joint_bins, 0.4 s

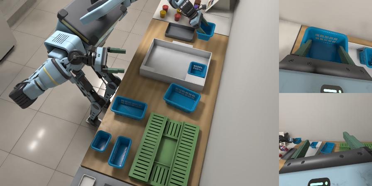R joints 38 92 30 143 69 -41 -131, 433 -256 397, 88 47 -7, 47 -88 2, 110. L joints 129 70 -98 102 -123 57 53, 640 442 148, 74 13 -66, 17 -99 -1, 87. Torso joints 385. Base. Camera 863 -904 1258, -26 51 -82, 88 48 2

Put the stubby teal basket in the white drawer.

128 128 128 128 128 128 128 255 123 110 137 173 106 169 181 206 128 128 128 128
